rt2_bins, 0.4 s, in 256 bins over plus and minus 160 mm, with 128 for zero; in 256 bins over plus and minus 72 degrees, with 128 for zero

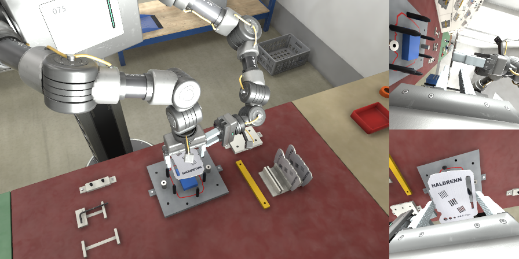R 535 45 155, 0 1 -100, -29 -96 -1, 99. L 524 122 155, -11 -99 -2, 0 -2 100, 24. Camera 914 -244 911, -47 40 -79, 63 78 2

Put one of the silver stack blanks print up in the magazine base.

0 127 131 88 128 128 128 56 167 173 122 167 114 130 200
